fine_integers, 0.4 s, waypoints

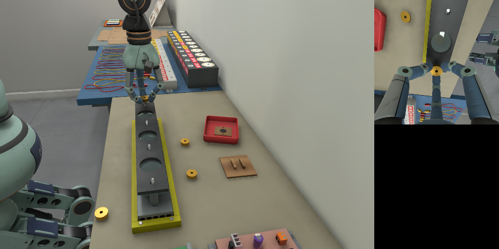R 342 -129 112, 0 0 -100, -79 62 0, 19, tips 0 -17 147, 16 9 146, -15 8 146. Base. Camera 142 -744 414, 41 75 -52, 88 -47 1
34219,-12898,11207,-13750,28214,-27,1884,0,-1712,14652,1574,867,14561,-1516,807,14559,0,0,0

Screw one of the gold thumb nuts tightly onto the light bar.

34215,-12885,10306,-13721,28221,-31,413,0,-389,14010,239,-26,13836,-100,-46,13789,-16,15,0
